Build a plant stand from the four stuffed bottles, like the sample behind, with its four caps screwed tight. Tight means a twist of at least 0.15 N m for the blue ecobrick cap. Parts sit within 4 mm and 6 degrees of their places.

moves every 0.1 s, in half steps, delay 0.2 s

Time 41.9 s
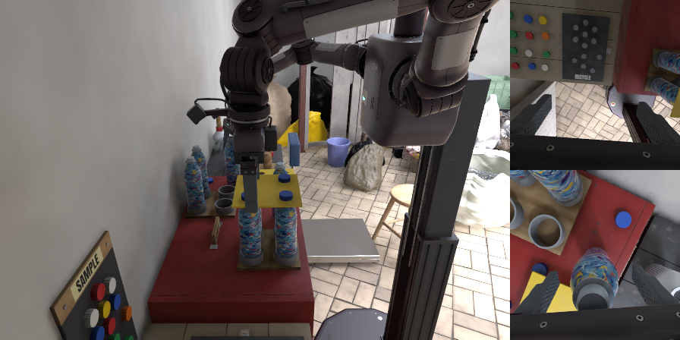C526 R469635581483598491453500588094e549537600 L497574383500600500503500600110e573490379

hold
hold
R503498500500500500460
R503498500500500500460
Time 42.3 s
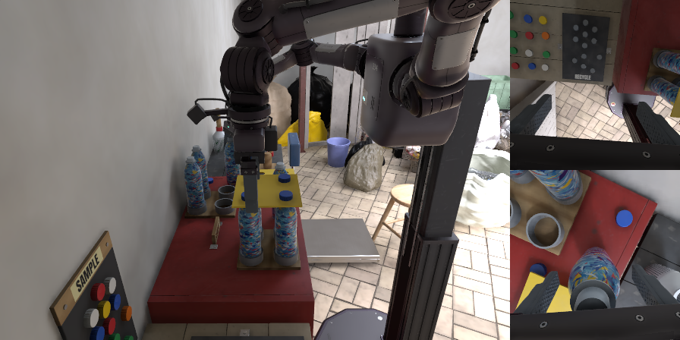C526 R469637582483598491453500588094e549538600 L497574383500600500503500600110e573490379

R503498500500500500460
R504498498500500500460
hold
hold
hold
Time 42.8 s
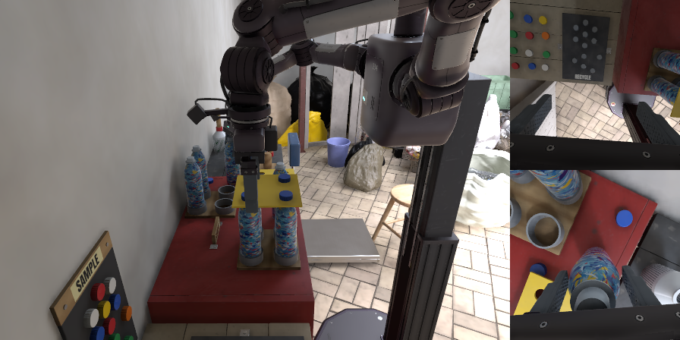C526 R469637581483598491453500588063e549538600 L497574383500600500503500600110e573490379

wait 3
R503480500
R503458500
R500440500
R503434497
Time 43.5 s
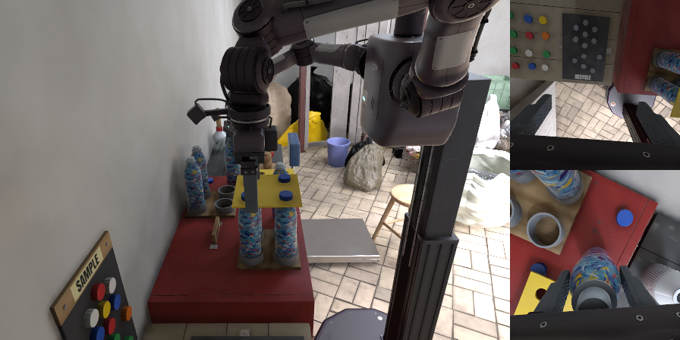C526 R469633581483598491453500588062e550536600 L497574383500600500503500600110e573490379

R501436484e494474492
R496446466e487476485
R493462437e478480477
R489476414
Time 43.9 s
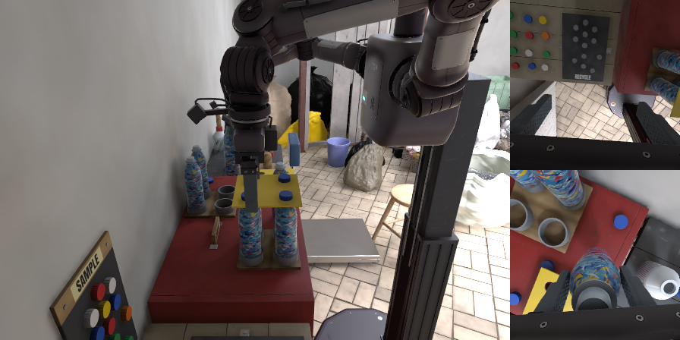C526 R468621579483598491453500588062e551531600 L497573383500600500503500600110e573490379

R491494410
R492506417
R496514431
R496516445
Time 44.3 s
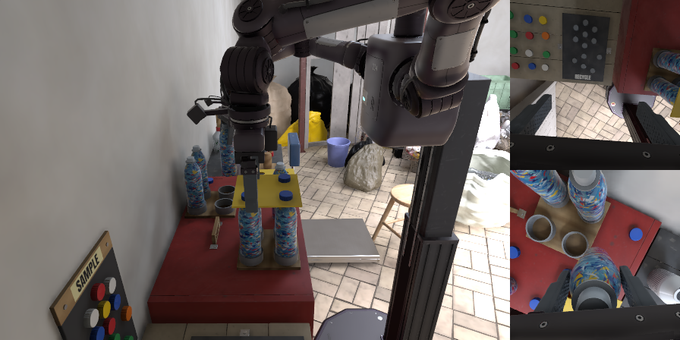C526 R465618559483598491453500588062e544530594 L497574383500600500503500600110e573490379

R500516462
R502512477
R504506490
hold
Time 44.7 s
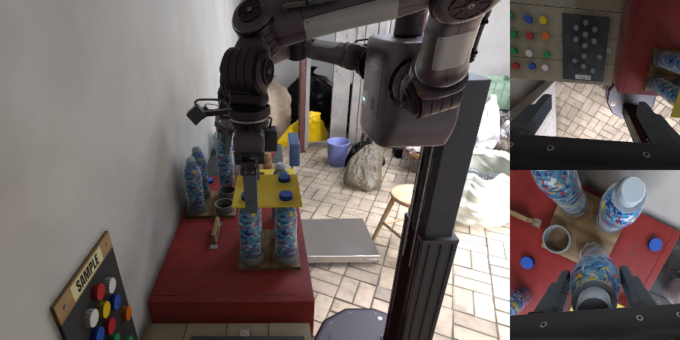C526 R464622550483598491453500588062e540532590 L497574383500600500503500600110e573490379

hold
hold
hold
R501514501
R500530503e488510486
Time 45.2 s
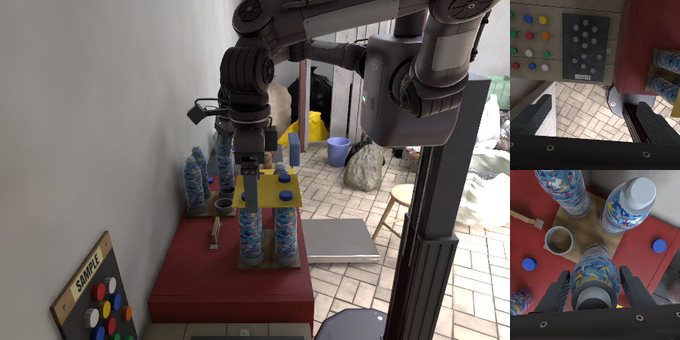C526 R465622550483598491453500588062e540532590 L497574383500600500503500600110e573490379

R501536501
R501532501
R504528501
R504522501
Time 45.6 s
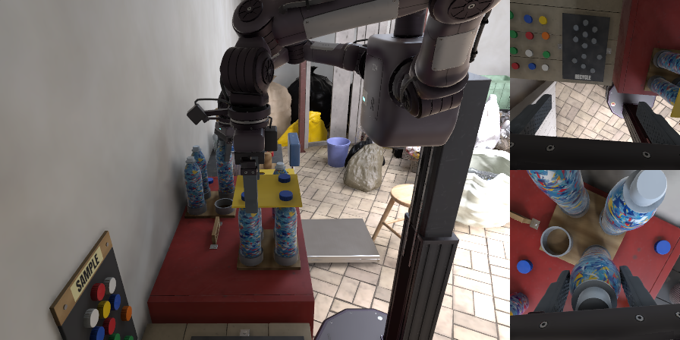C526 R464630550483598491453500588062e539535588 L497574383500600500503500600110e573491379

R504512501
R501506501
hold
hold
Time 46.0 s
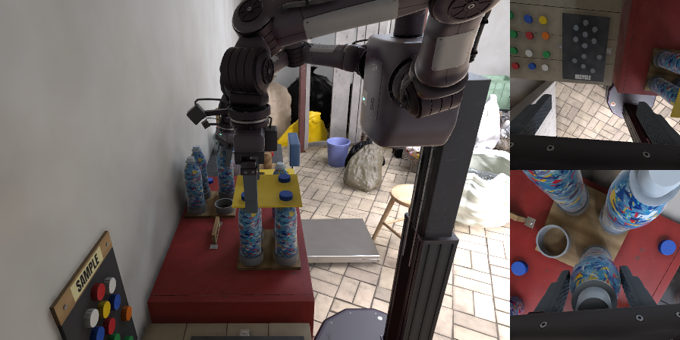C526 R464634550483598491453500588063e538537588 L497574383500600500503500600110e573490379

R504500501
hold
R504500501500500500515
hold
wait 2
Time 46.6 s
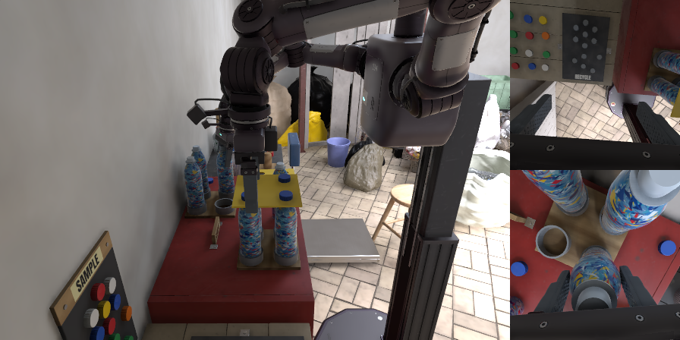C526 R464634550482598491453500588062e538537588 L497574383500600500503500600110e573491379

hold
hold
R501496501
R501480501500498500500
R503460500500496500500
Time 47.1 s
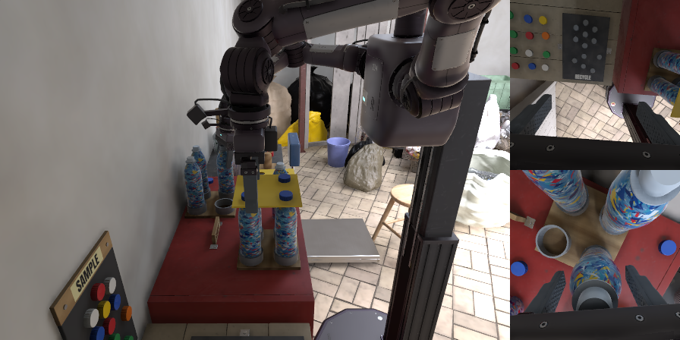C526 R464634550483598491453500588077e538537588 L497574383500600500503500600110e573491379

R504438501503492500500
R506420503504486498500
R508410500506478497500e501452490
R515412495507474495516e501446484
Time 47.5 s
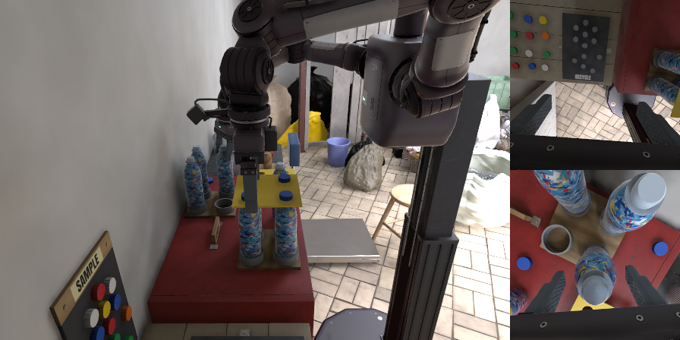C526 R464619550484598491445498584077e540531589 L497574383500600500503500600110e573490379

R532430486507472495500
R550454472507470495500
R570478456507470495500
R587494444507470495500
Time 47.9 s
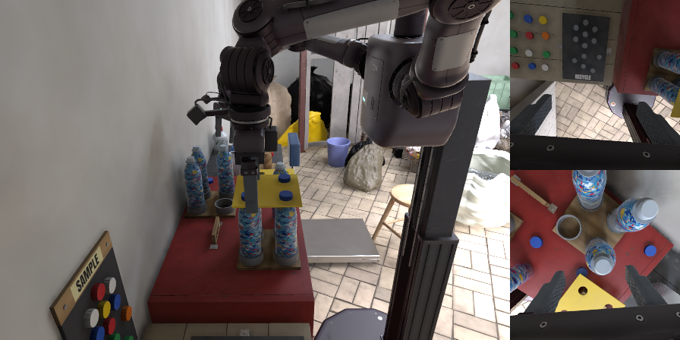C526 R471606546488599493430496572081e542521588 L497574383500600500503500600110e573491379

R594504437507470495500
R595510432505472494500e494490489
R593512431505472494500e491476478
R592512432504470496500e487474469
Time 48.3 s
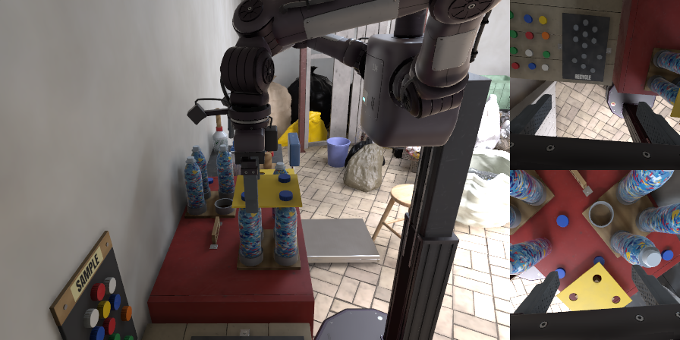C526 R490606533493600496416496554093e543519589 L497574383500600500503500600110e573490379

R587512438503470494500e485488472
R576512447504472493500e479496470
R563512455503474494500e479498467
R552508464501476496500
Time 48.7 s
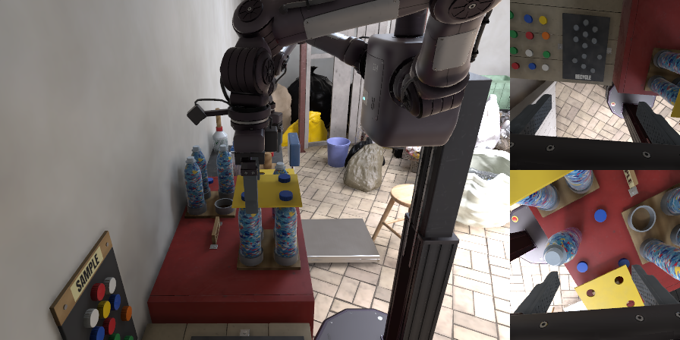C526 R510610517498600499405498531093e540515583 L497574383500600500503500600110e573490379

R539508476501484496500
R526508483500492497500
R515504492499496499500
hold
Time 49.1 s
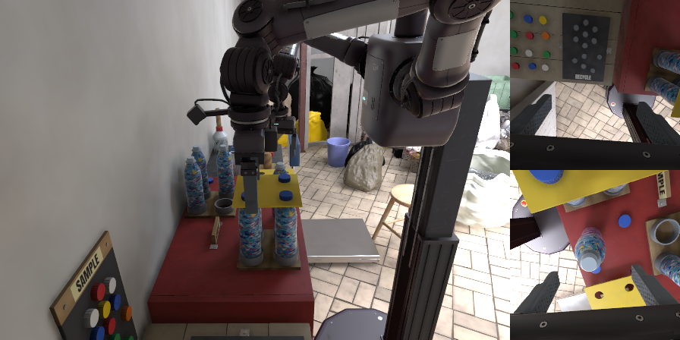C526 R517612512500600500402500521093e537515578 L497574383500600500503500600110e573490379

R503498503500500500500
hold
R501502501
R501518501
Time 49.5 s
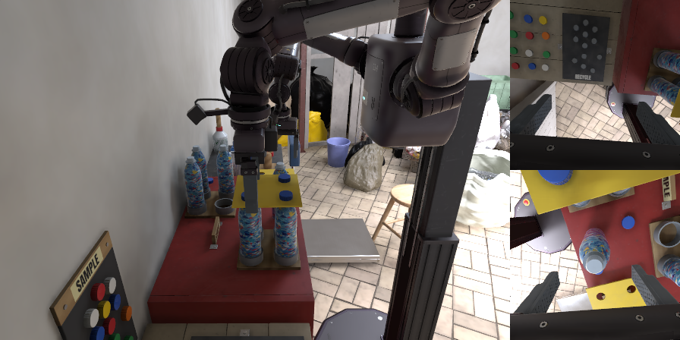C526 R517611512500600500402500521093e537515578 L497574383500600500503500600110e573490379

R503540503
R503560503
R503574503
R503572503e482536484
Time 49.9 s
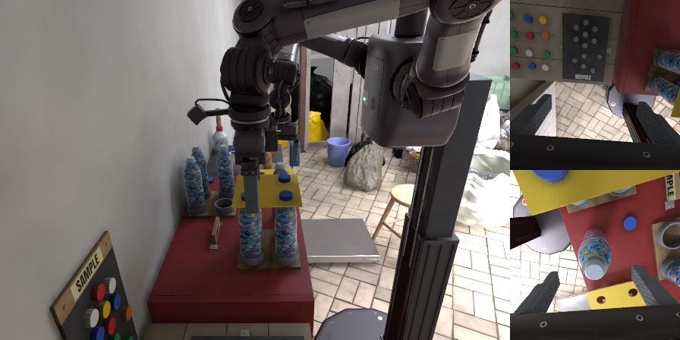C526 R517620512500600500402500521093e535520577 L497574383500600501503499600110e573490379

R503560503e485528481
R503544503
R503530503
R503518503
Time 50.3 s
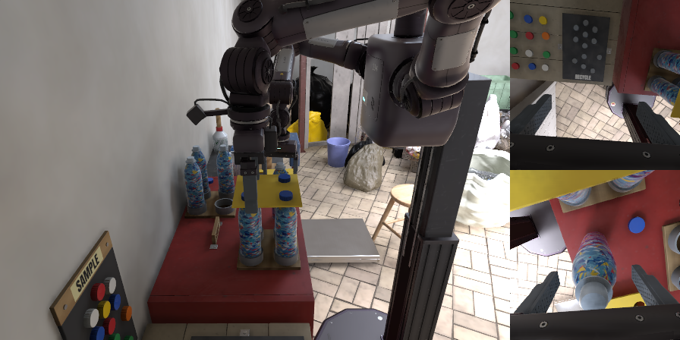C526 R517633512500600500402500521093e531527574 L497574383500600500503500600110e573490379

R503512503
hold
hold
R501498501500500500460
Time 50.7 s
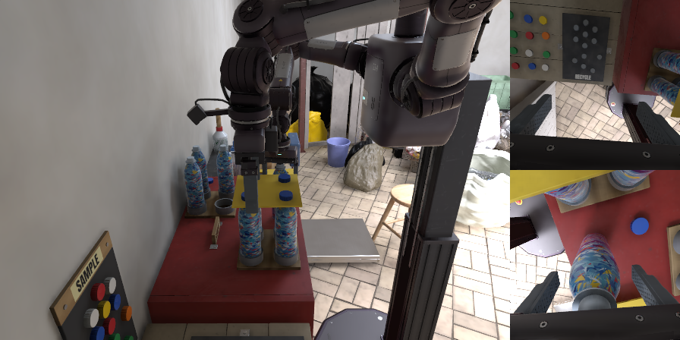C526 R517637512500600500402500521093e531529574 L497574383500600500503500600110e573490379

R501498501500500500460
R503498503500500500460
hold
R503498503500500500463
hold
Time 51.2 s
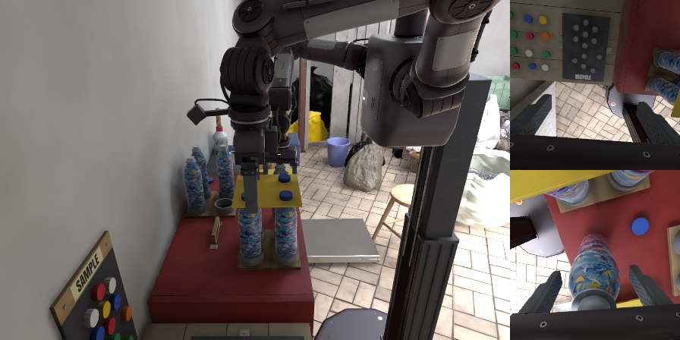C526 R517636512500600500402500521065e531529574 L497574383500600500503500600110e573490379

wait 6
R502500504
hold
hold
hold
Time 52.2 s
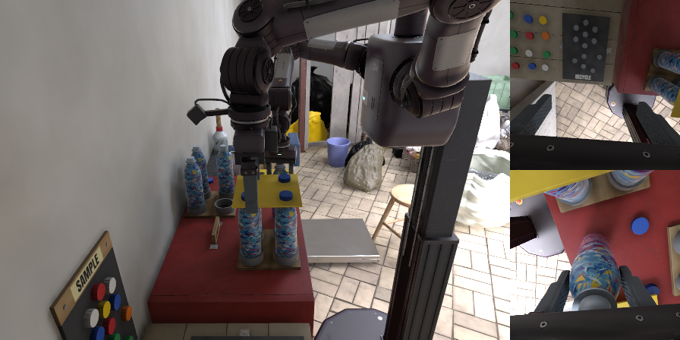C526 R517636512500600500402500521062e531529574 L497574383500600500503500600110e573490379

R503478503500508500500
R503456503500518500500
R501436501500528500500
R497426503500536500500
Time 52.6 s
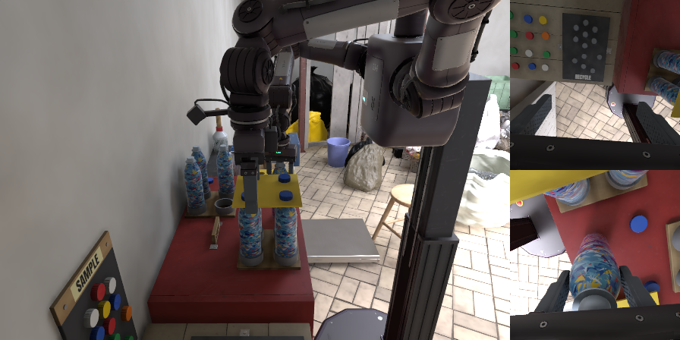C526 R517630512500600500405500530062e532527575 L497574383500600500503500600110e573490379

R478430507500538500500
R450444513500540500500e509474502
R419462520500540500500e501484493
R395478526500540503500e492496482
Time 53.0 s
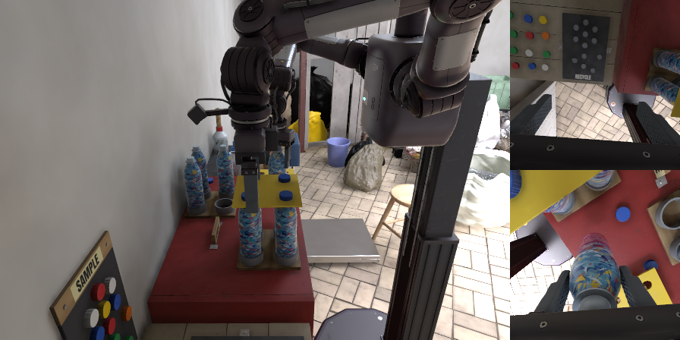C526 R512618513501600500415501553062e535521578 L497574383500600500503500600110e573490379

R385494530500538503500e483508471
R387506532500534500500e477516463
R396512527500524500500e474522454
R409516525500512503500e475520450
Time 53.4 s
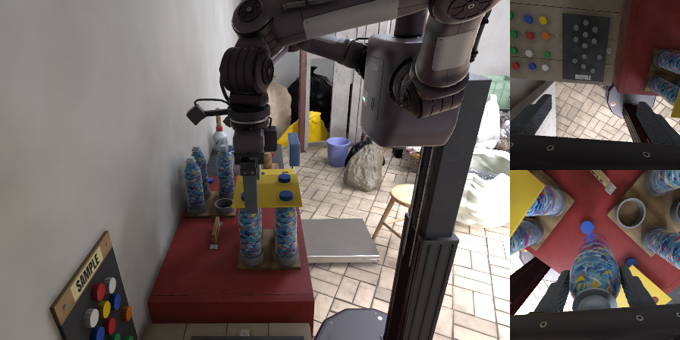C526 R487616519501600500434501575062e532522573 L497574383500600500503500600110e573490379

R426518521e477520449
R440516518e481518453
R458516513
R473514508
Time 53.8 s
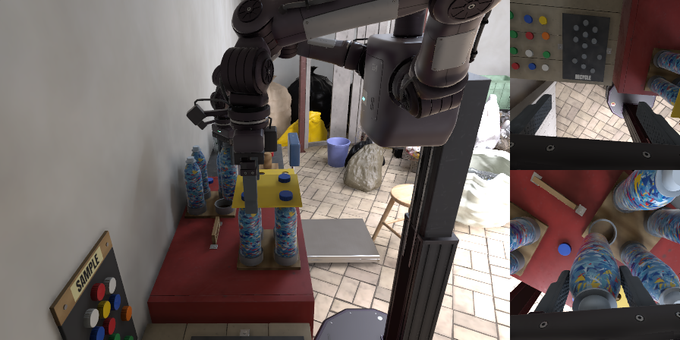C526 R469620523501600500439500579062e528526563 L497574383500600500503500600110e573490379

R489506506
hold
hold
hold
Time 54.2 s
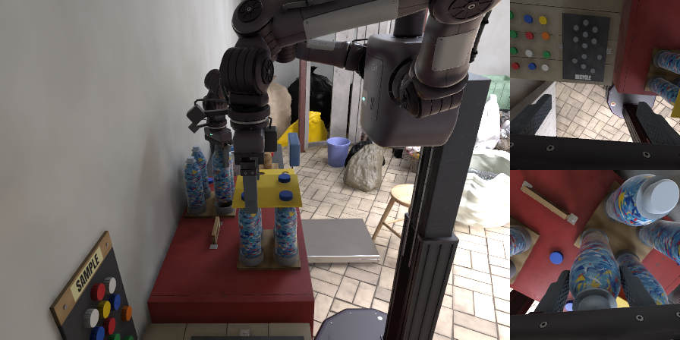C526 R465622524500600500438500579062e527527560 L497574383500600500503500600110e573490379

hold
hold
R503516500
R503532497
R504538498
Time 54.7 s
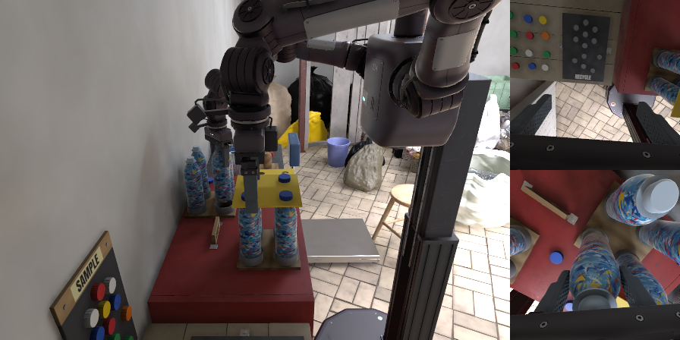C526 R465624524500600500438500579062e526528560 L497574383500600500503500600110e573490379

R504534501
R504528501
R503520503
R504512504
